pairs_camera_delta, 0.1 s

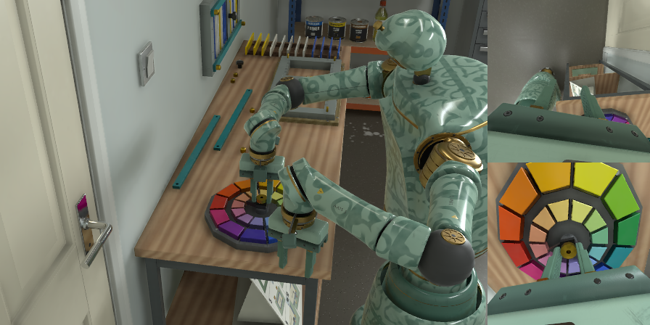R 48 93 1574, 0 85 52, 99 9 -15, 29. L 108 214 1221, 1 85 53, -87 -26 42, 48. Base. Camera 973, -1 -85 -53

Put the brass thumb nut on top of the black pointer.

R: position x=+0 y=-1 z=+3 rotation rx=+0.5 ry=+9.1 rz=+5.3 grip=+15 | L: position x=+0 y=+0 z=+1 rotation rx=-0.1 ry=+0.0 rz=+0.0 | base forward=+0 left=+0 turn_left=+0.0
